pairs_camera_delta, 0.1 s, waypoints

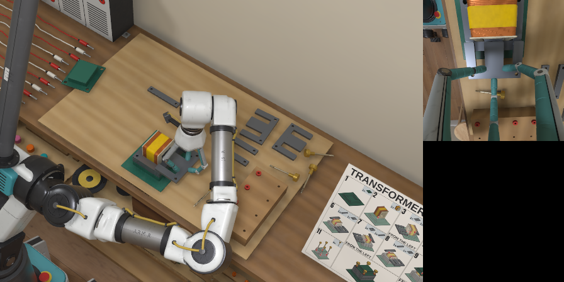R -74 75 1769, -11 55 83, 92 -26 29, 31, tips 0 -24 198, 24 15 198, -11 8 196. Base. Camera 2343, 6 -59 -80

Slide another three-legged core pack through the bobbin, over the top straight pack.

position x=-8 y=-4 z=+4 rotation rx=+0.1 ry=-0.1 rz=+0.1 grip=+34 thumb thumb_x=+1 thumb_y=+53 thumb_z=-26 index index_x=-62 index_y=-41 index_z=-42 middle middle_x=+46 middle_y=-27 middle_z=-28 | base forward=+0 left=+0 turn_left=+0.0
